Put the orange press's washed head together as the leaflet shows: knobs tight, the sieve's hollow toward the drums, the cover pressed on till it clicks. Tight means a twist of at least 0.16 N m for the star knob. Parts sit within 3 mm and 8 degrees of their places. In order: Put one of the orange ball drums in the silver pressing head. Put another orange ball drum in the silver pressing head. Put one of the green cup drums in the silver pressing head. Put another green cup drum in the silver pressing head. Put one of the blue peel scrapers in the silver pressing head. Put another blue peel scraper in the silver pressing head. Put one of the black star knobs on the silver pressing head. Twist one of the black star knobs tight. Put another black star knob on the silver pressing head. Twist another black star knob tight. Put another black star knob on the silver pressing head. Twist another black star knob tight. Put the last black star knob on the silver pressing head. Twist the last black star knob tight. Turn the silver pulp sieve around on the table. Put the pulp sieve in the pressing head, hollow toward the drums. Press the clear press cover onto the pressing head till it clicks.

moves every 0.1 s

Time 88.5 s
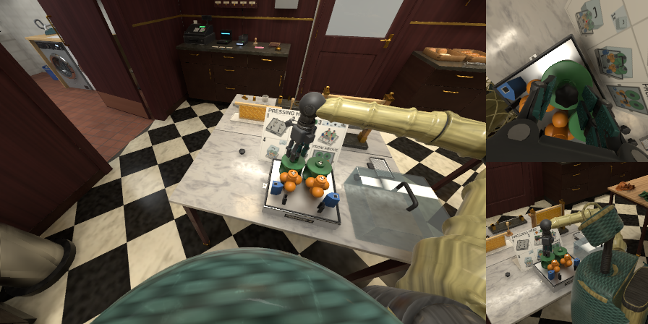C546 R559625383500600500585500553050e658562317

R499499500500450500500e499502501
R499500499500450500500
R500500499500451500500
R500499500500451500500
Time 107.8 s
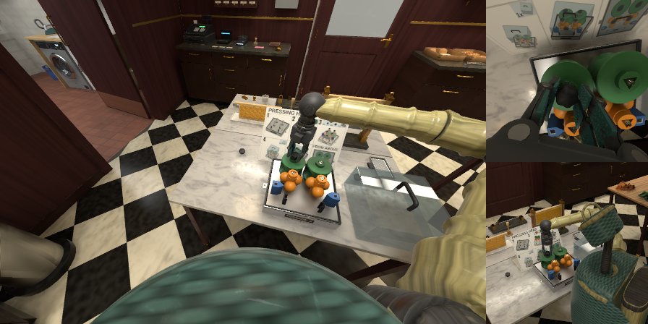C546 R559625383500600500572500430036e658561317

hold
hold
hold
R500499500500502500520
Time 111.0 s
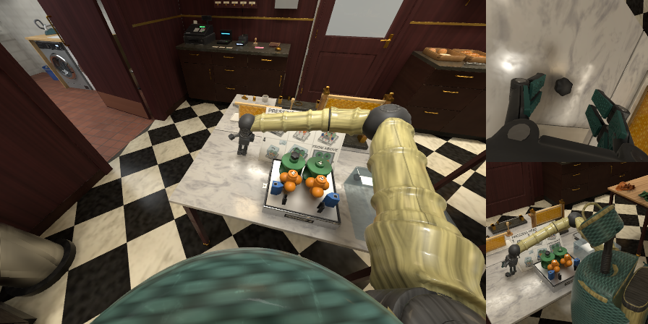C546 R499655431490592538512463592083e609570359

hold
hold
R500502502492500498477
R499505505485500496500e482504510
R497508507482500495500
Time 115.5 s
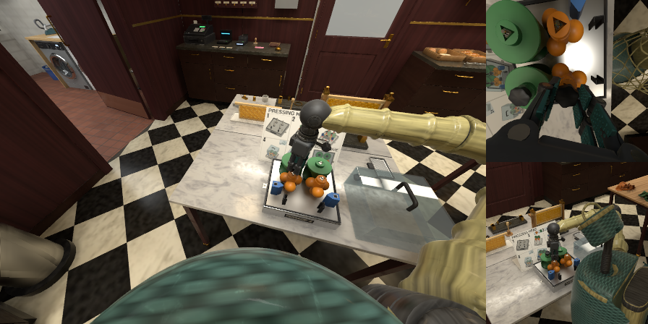C546 R553621361500600501436500423035e662560311

R500504500
R499508499
R499508499
R500505499
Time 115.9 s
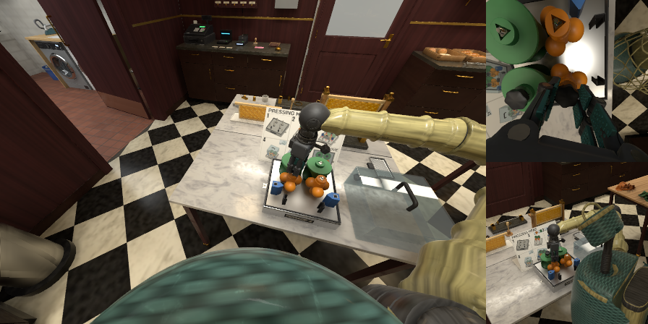C546 R553623361500600501436500423035e662561311

R500504500
R499503500500501500500
R499502500499506499500
R500502500500514500500
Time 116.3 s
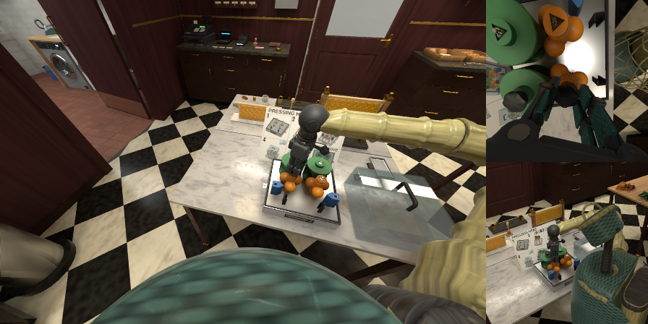C546 R553624361500600500433500426035e662561312

R500502500500529500500e500503500
R500502500500543500500
R499502500500548500500
R499502500500549500500e499500501
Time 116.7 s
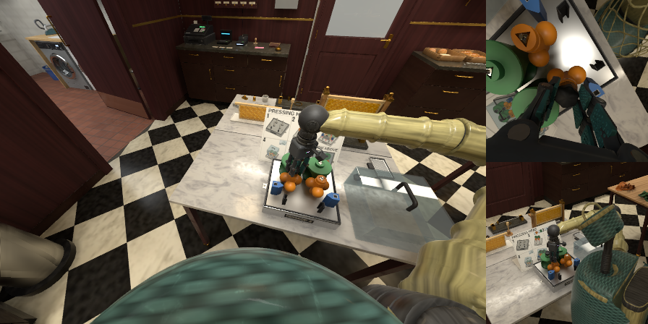C546 R553624361500600500404500473035e662561312

R500502500500550500500
R500502500499550500500
R500502500500550500500e500500500
R500501500500550500500
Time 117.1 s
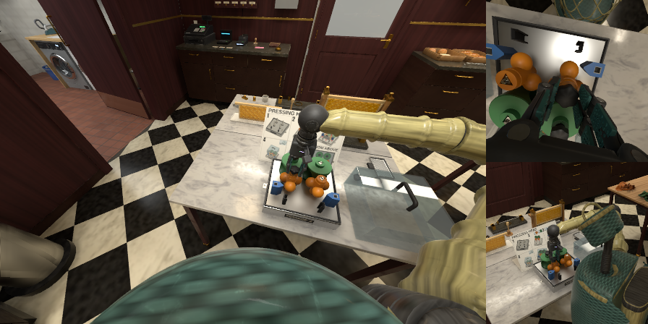C546 R553624361500600500412500547035e662560312

R500501500500550500500
R500501500500550500500e500500500
R500501500500550500500
R500501500500550500500
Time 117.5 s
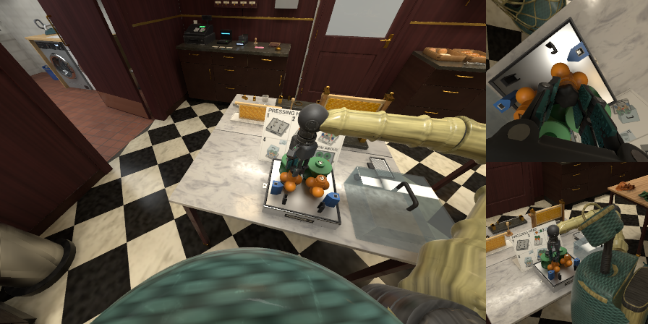C546 R553624361500600500468500595035e662559312

R500501500500549500500e502502499
R501501500500549500500
R501501500500550500500
R501501500500550500500
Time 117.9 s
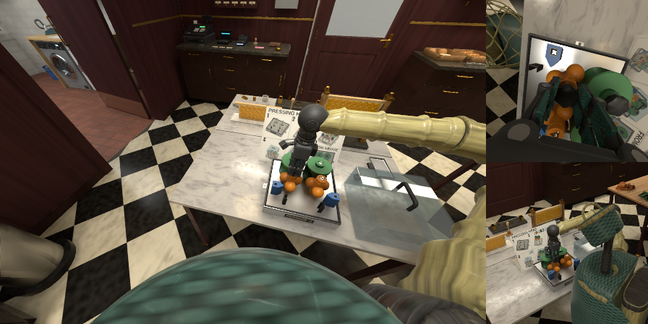C546 R553624361500600500541500591035e662559312

R501501500500550500500e501501499
R501501500500550500500
R501501500500550500500
R501501500500550500500e500499499
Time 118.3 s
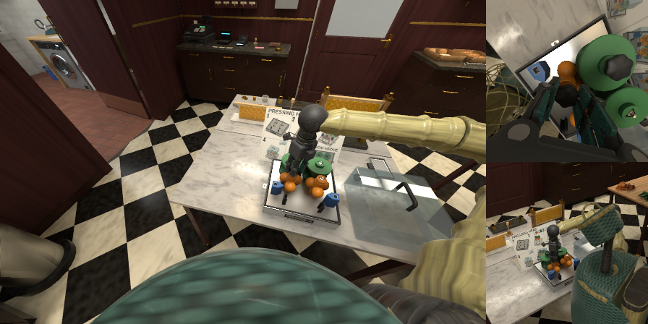C546 R553625361500600500593500538035e662559312

R501501499500549500500
R501501499500549500500e500500499
R501501499500550500500
R500501499500550500500e500502500
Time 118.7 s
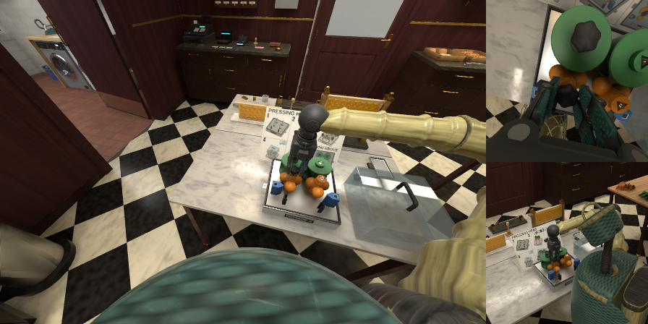C546 R553624361500600500593500464035e662558311

R500501499500550500500
R500501499500548500500
R500501499500546500500
R500501499500532500500
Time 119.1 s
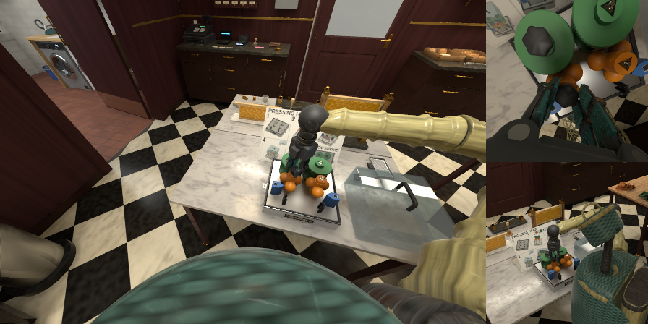C546 R553625361500600500545500411035e662558311

R500501499500513500500
hold
hold
R500501499500500500514
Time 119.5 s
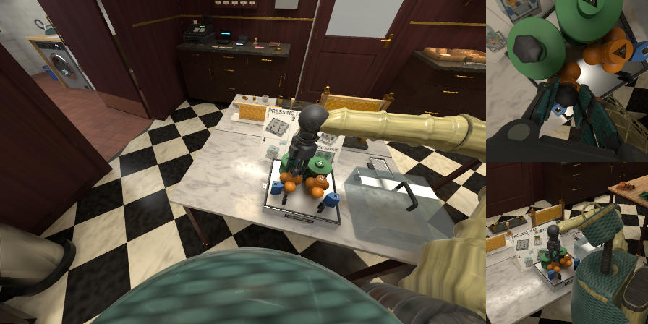C546 R553625361500600500534500406035e662557311

hold
hold
hold
R499499500500494500500
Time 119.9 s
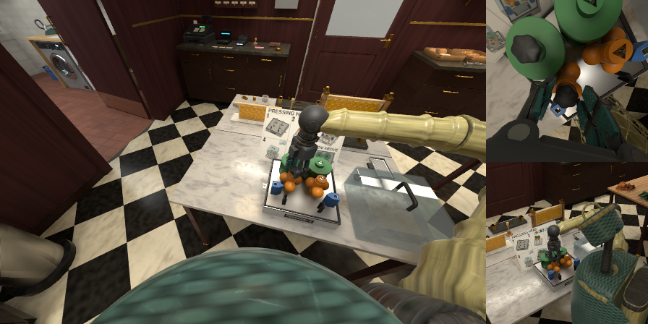C546 R553625361500600500534500406050e662557311

R499498500500476500500e499503501
R500498500500460500500
R500499500500454500500
R499500500500452500500e500503501
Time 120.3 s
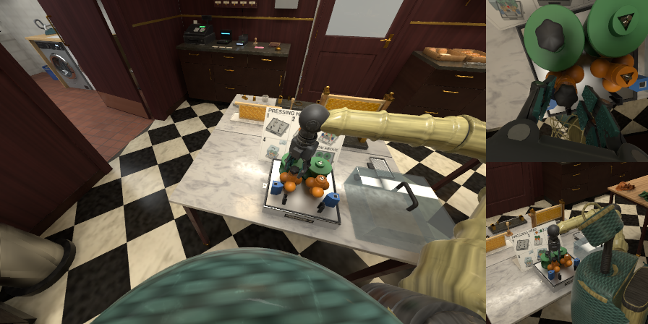C546 R553624361500600500576500435050e662558311

R499500500500450500500
R500500500500450500500
R500499500500451500500
R499500500500451500500e501503500
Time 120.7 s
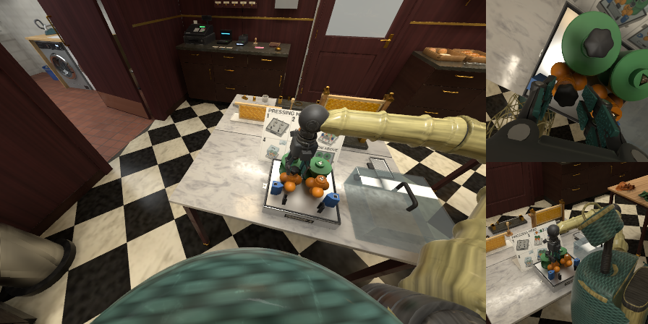C546 R553624361500600500600500506050e662558311

R499500500500450500500
R499500500500450500500
R499499500500451500500
R499500499500451500500e501504500
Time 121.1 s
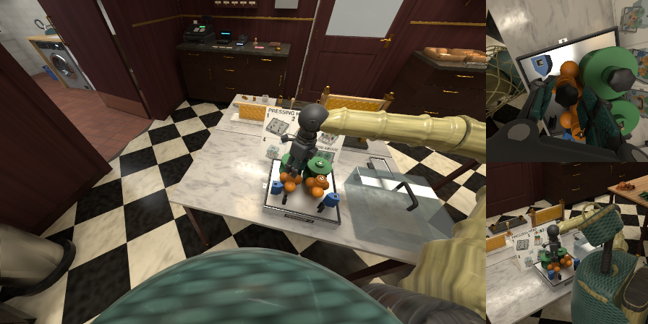C546 R553624361500600500568500573050e662559312

R500500499500450500500
R500500500500450500500
R499500500500451500500
R499500500500451500500e501504500
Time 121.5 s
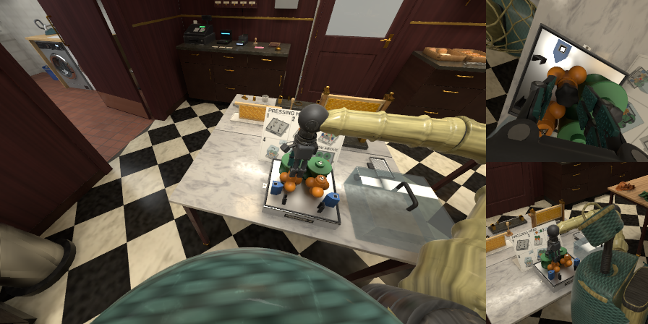C546 R553624361500600500499500600050e662559312

R499499500500451500500
R500500500500450500500
R499499500500450500500
R499499499500451500500
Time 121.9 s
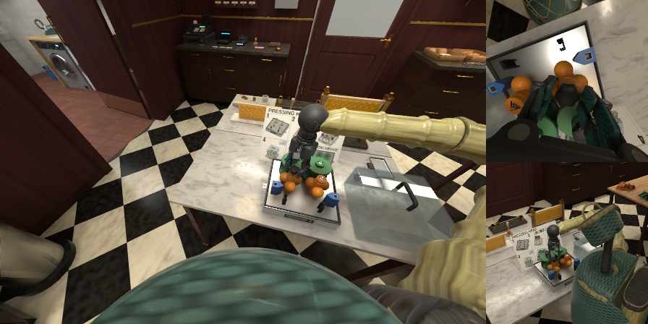C546 R553624361500600500430500571050e662560312

R499500499500451500500e502503499
R500500500500451500500
R500500500500451500500
R499500500500450500500e501504500
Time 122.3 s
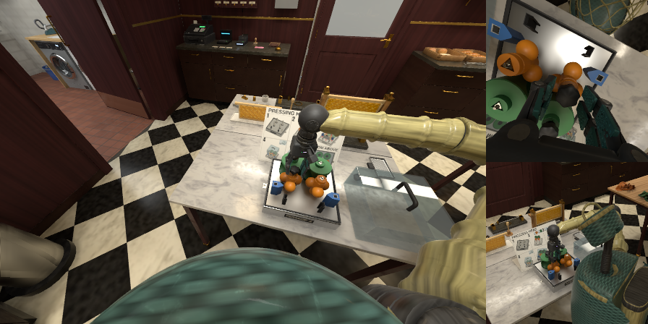C546 R553624361500600500400500504050e662560312

R499500500500450500500
R500500500500451500500
R500500500500453500500
R499500499500467500500
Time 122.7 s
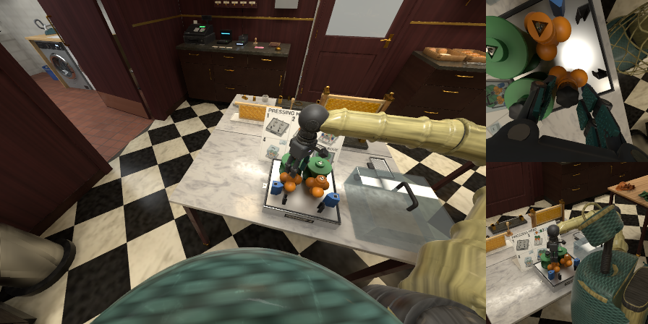C546 R553624361500600500425500434050e662561312

R499499500500483500460
R499499500500493500460
R500500500500498500460
R500500500500500500464
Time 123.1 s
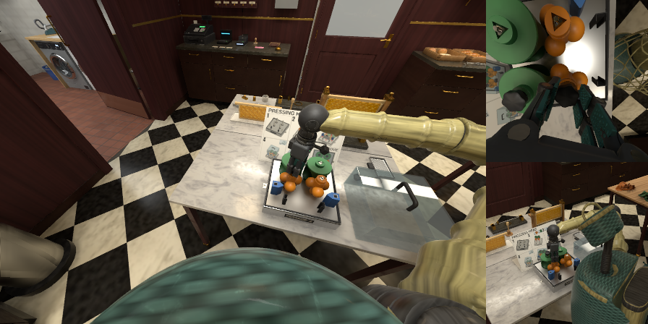C546 R553624361500600500436499423036e662561312

R500500500500502500500
R500500500500513500500
R500500500500527500500e500503500
R500500500500539500500
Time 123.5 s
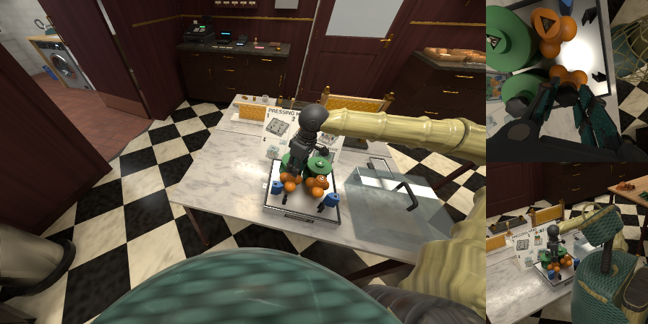C546 R553624361500600500422499437035e662561312

R500500500500546499500
R500500500500549499500
R500500500500550500500e499500500
R500500500500550499500
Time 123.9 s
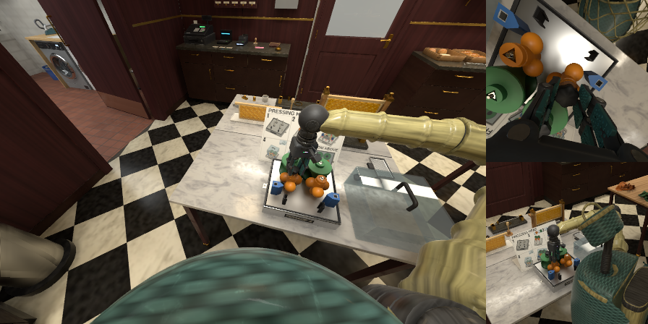C546 R553624361500600500400500506035e662561312

R500500500500550499500
R500500500500550500500e501500499
R500500500500550499500
R500500500500550499500
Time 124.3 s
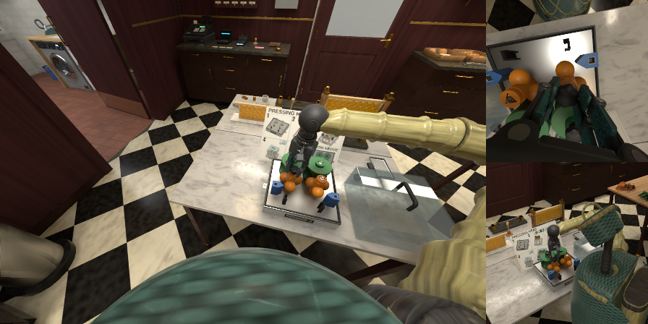C546 R553624361500600500432500573035e662560312

R500500500500550500500e500501500
R500500500500550500500
R500499500500550500500
R500499500500550500500
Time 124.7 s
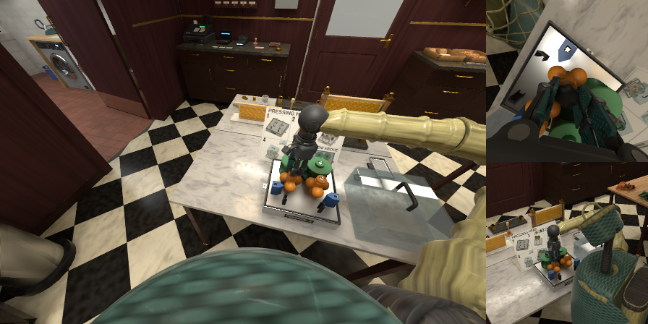C546 R553625361500600500502500600035e662560312

R500499500500551500500e500501500
R500499500500550500500
R500499500500550500500
R500499500500550500500
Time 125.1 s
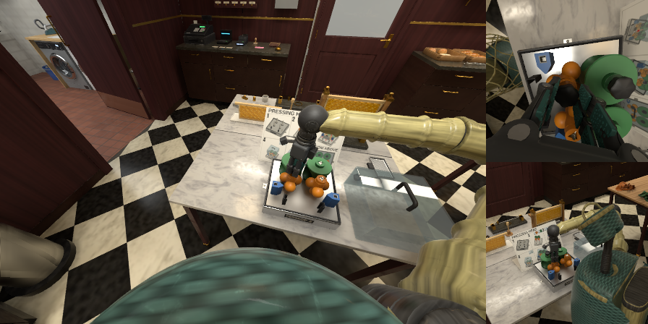C546 R553625361500600500571500570035e662559312

R500499499500549500500e501501499
R500499499500549500500
R500499499500550500500
R500499499500550500500
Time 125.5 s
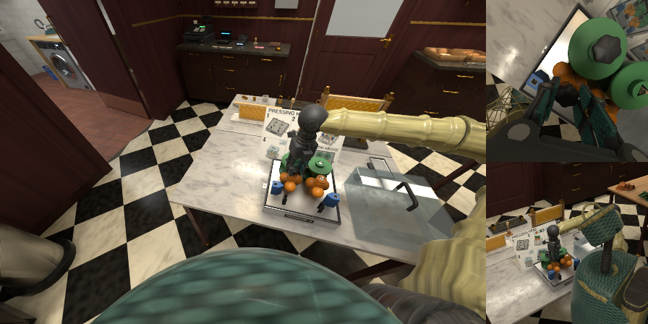C546 R553624361500600500600500502035e662559312

R500499499500551500500e501500499
R500499499500551500500
R500499499500549500500
R500499499500548500500
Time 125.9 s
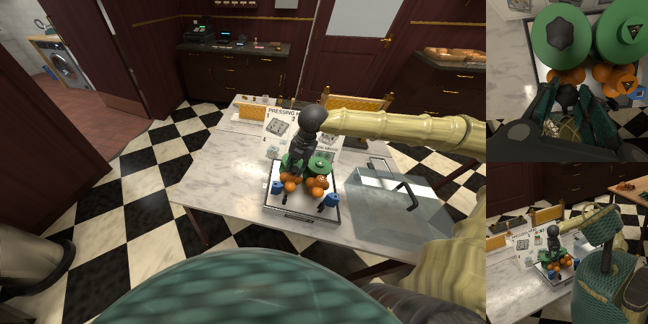C546 R553624361500600500573500432035e661558312

R500499499500545500500e501501499
R500499499500531500500
R500499499500513500500
hold
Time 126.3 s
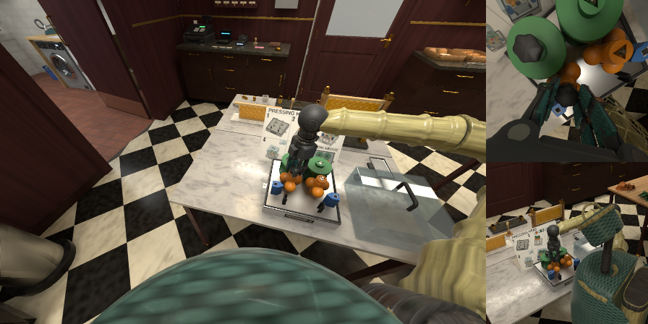C546 R553624361500600500535500406035e661558312

hold
R500499500500500500514
hold
hold
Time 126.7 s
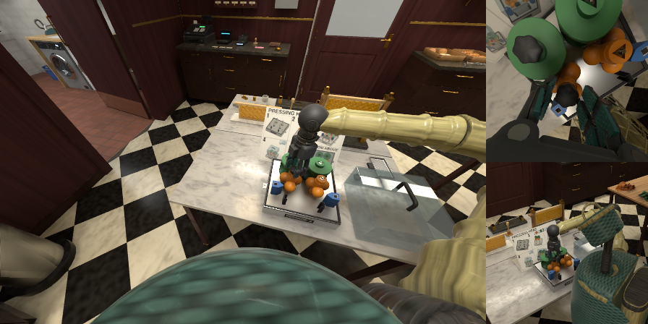C546 R553624361500600500534500406050e662558312

hold
R499500499500494500500
R499500499500476500500
R500500500500460500500
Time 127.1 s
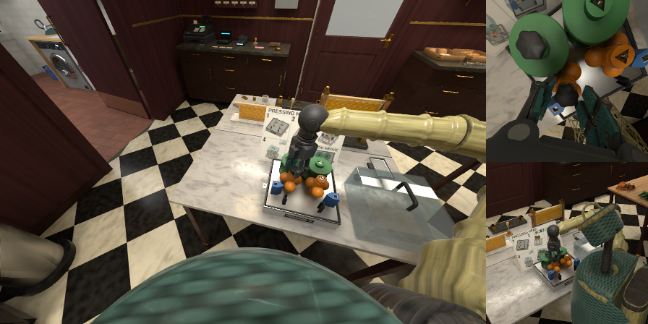C546 R553624361500600500549500413049e662558312

R500500500500453500500
R499500500500451500500e501504500
R499500500500451500500
R500500500500451500500
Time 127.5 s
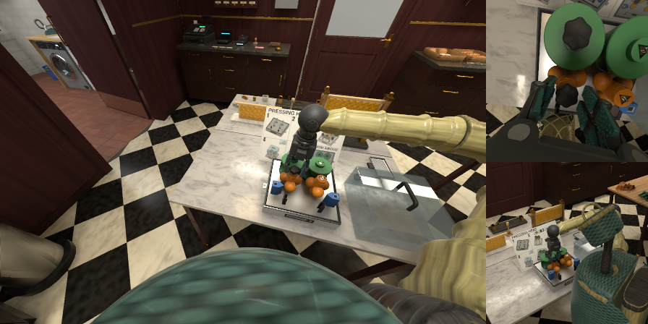C546 R553624361500600500595500469049e662558312

R500500499500451500500
R499500499500451500500e501504500
R499499500500450500500
R500500500500450500500
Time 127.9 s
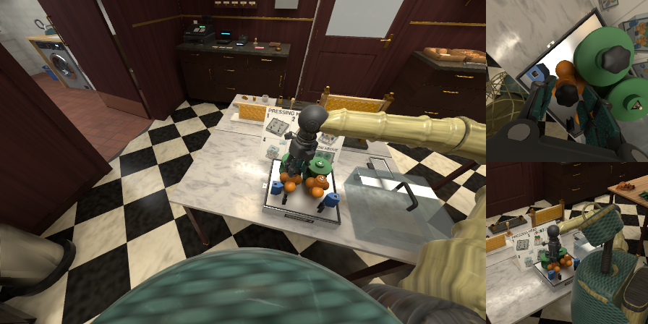C546 R553625361500600500590500543049e662559312

R499499500500450500500
R499499500500451500500e501504500
R499500500500451500500
R500500500500450500500
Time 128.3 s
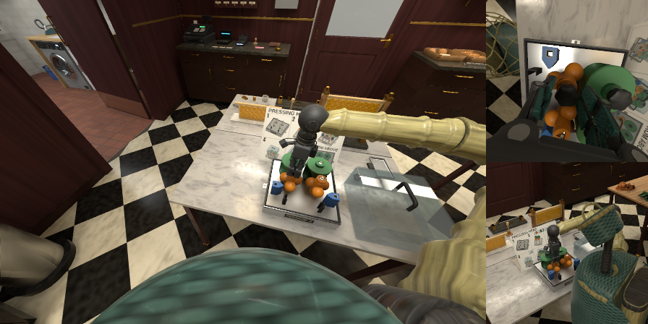C546 R553625361500600500535500594049e662560312

R500500500500451500500
R499500499500450500500
R499500499500450500500e499504501
R500499500500451500500
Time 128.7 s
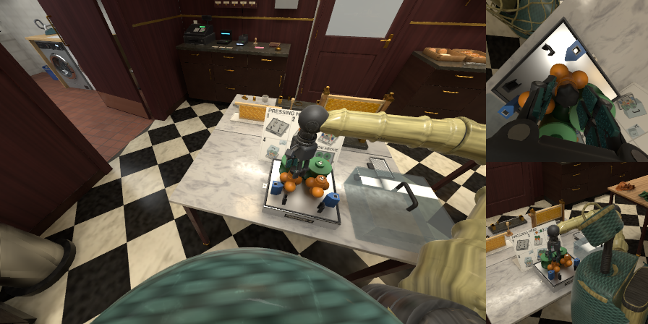C546 R553625361500600500461500592049e662560312

R500500500500451500500
R499499500500450500500
R499500500500450500500e499502501
R499500500500451500500
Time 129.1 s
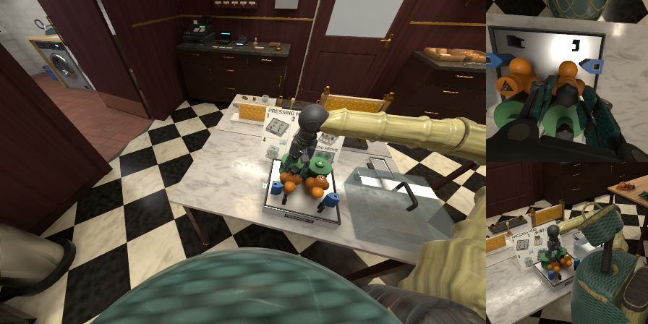C546 R553625361500600500408500539049e662561312

R500500500500451500500
R500499500500450500500e500501500
R499499500500450500500
R499500500500450500500
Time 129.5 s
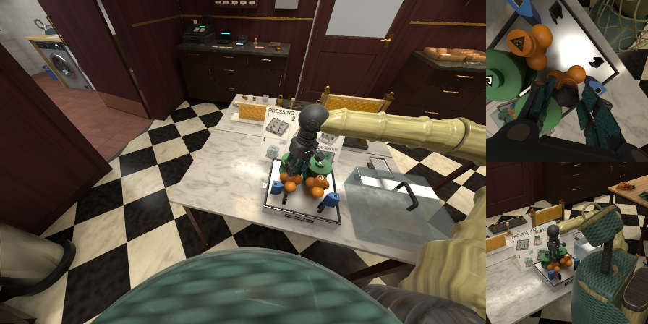C546 R553624361500600500406500465049e662561312

R499500500501452500500e499503501
R499499499501467500500
R500500499500483500460
R500500500500493500460
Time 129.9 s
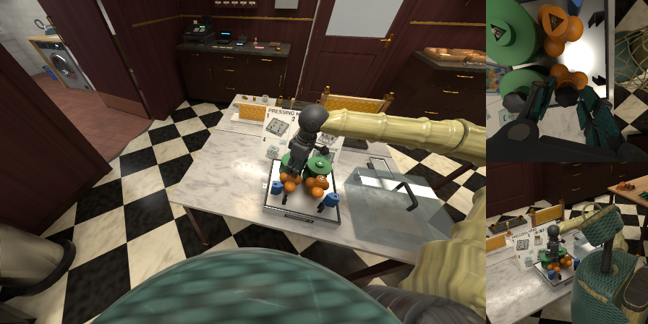C546 R553625361500600500436500424048e662562312

R499500500500498500460
R499500500500500500490
R499500500500502500490
R499500500500513500490
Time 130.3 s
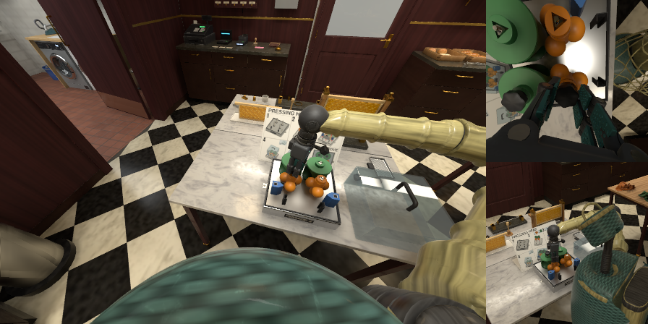C546 R553625361500600500436500423036e662562312

R499500500500527500500
R500500500500539500500
R500500500500546500500e500502500
R500500500500549500500
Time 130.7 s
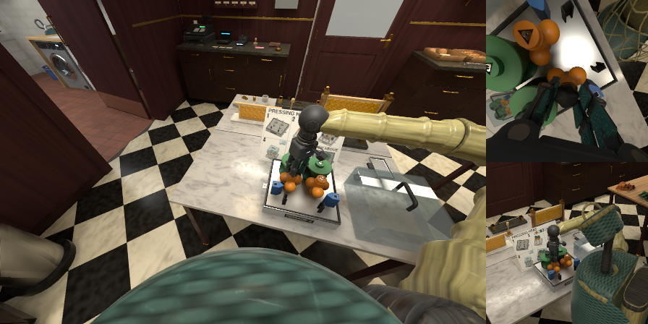C546 R553625361500600500405500468035e662562312

R500500500500550500500
R500500501500550500500
R500500501500550500500e500501500
R500499501500550500500
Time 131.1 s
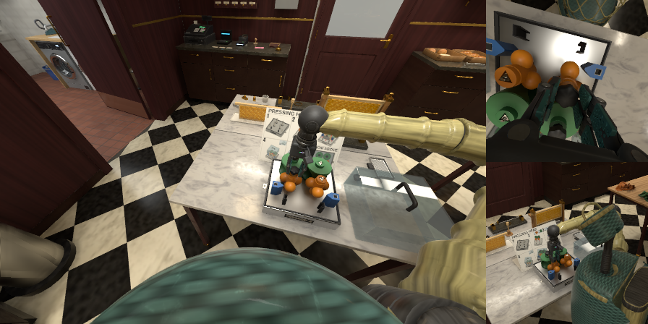C546 R553625361500600500409500542035e662561312

R500499500500550500500
R500499500500550500500
R501499500500550500500e499500500
R501499500500550500500
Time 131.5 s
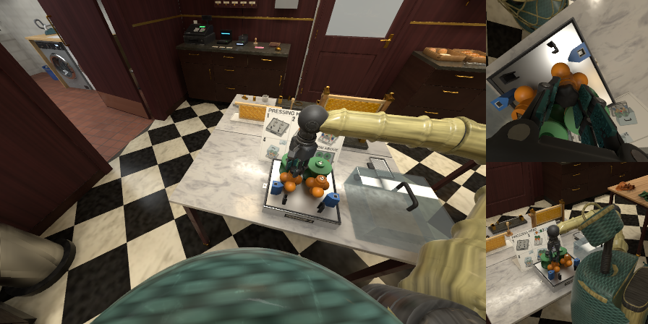C546 R553625361500600500464500593035e662560312

R501499500500550500500
R501499500500551500500e499499500
R501499500500551500500
R501499500500550500500
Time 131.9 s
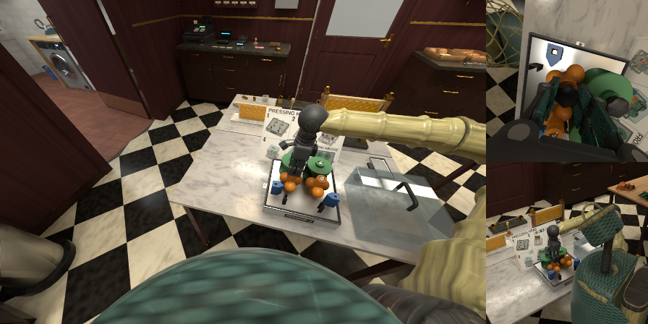C546 R553625361500600500539500592035e662559312

R501499499500549500500e501502499
R501499499500550500500
R501499499500550500500
R501499499500550500500
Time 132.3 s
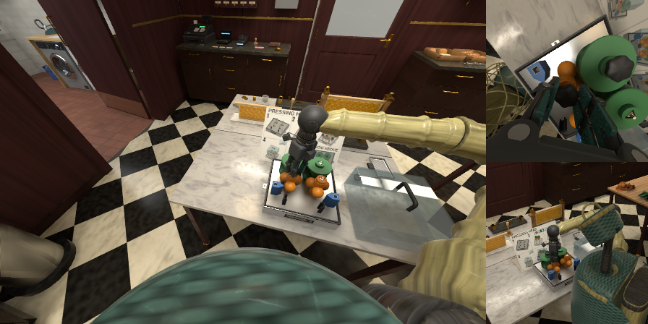C546 R553625361500600500592500539035e662559312

R500499499500550500500e501500499
R500499499500550500500
R500499499500550500500
R500499499500550500500
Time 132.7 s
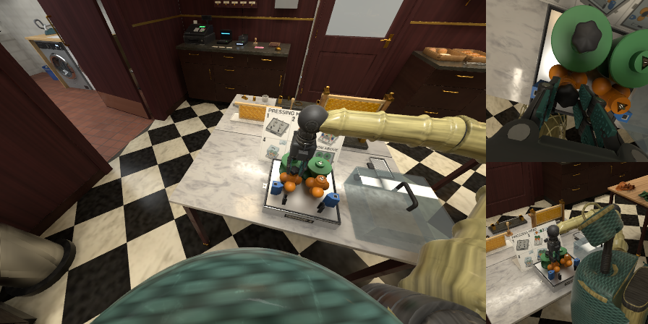C546 R553625361500600500593500464035e662558312

R500499499500550500500e501501499
R500499499500548500500
R500499499500545500500
R500499499500531500500
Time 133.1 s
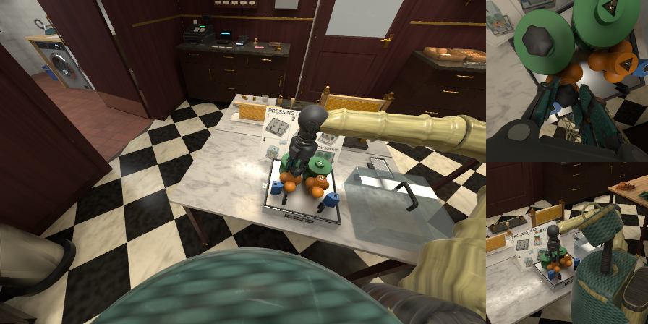C546 R553625361500600500546500411035e662558312

R500499499500513500500
hold
hold
R499499499500499500514
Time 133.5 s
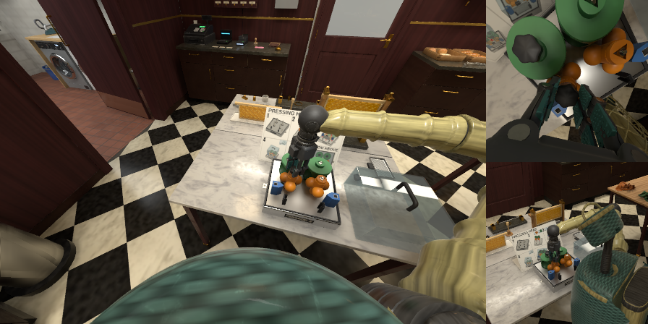C546 R553625361500600500535500406035e662558311

hold
hold
R500499500500500500500
R500499500500494500500
